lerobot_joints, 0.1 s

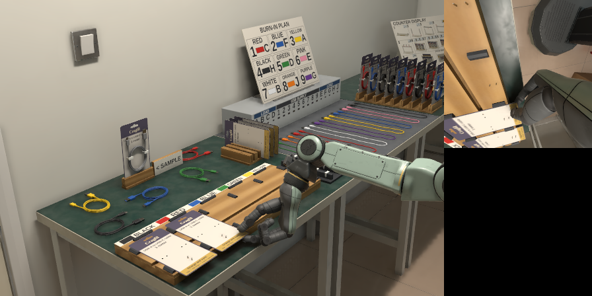R joints -21 1 93 34 -80 143, 491 306 14, 36 87 -34, -42 -17 -89, 0, tips 20 43 149, 22 70 150, 8 52 84, -13 48 77. Torso joints 732. Base. Camera -435 910 679, 80 -47 -37, -52 -85 -4
{"j1.pos": -20.5, "j2.pos": 1.3, "j3.pos": 92.7, "j4.pos": 33.5, "j5.pos": -79.7, "j6.pos": 142.6, "grip.pos": 0, "thumb_x.pos": 19.6, "thumb_y.pos": 42.8, "thumb_z.pos": 148.7, "index_x.pos": 21.6, "index_y.pos": 69.9, "index_z.pos": 150.4, "middle_x.pos": 8.1, "middle_y.pos": 52.1, "middle_z.pos": 83.9, "ring_x.pos": -13.4, "ring_y.pos": 48.3, "ring_z.pos": 77.1, "t1.pos": 731.8, "forward.pos": 0.0, "left.pos": 0.0, "turn_left.pos": 0.0}

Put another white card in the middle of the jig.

{"j1.pos": -20.5, "j2.pos": 0.7, "j3.pos": 93.9, "j4.pos": 33.5, "j5.pos": -80.1, "j6.pos": 142.9, "grip.pos": 0, "thumb_x.pos": 19.6, "thumb_y.pos": 42.5, "thumb_z.pos": 148.8, "index_x.pos": 21.5, "index_y.pos": 69.6, "index_z.pos": 150.3, "middle_x.pos": 8.1, "middle_y.pos": 52.2, "middle_z.pos": 88.1, "ring_x.pos": -13.9, "ring_y.pos": 48.5, "ring_z.pos": 78.6, "t1.pos": 731.8, "forward.pos": 0.0, "left.pos": 0.0, "turn_left.pos": 0.0}
